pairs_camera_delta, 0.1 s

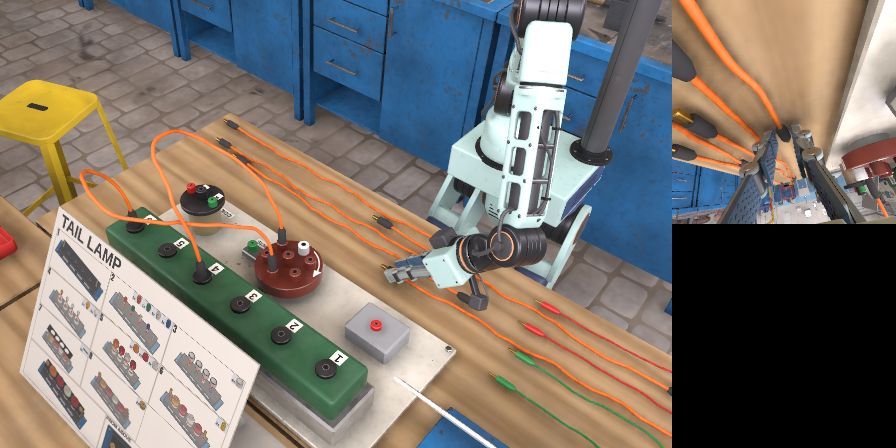R 120 86 1206, -55 19 81, -66 50 -56, 21. Base. Camera 905, 2 -73 -68

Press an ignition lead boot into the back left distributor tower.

position x=+0 y=+1 z=+1 | base forward=+0 left=+0 turn_left=+0.0
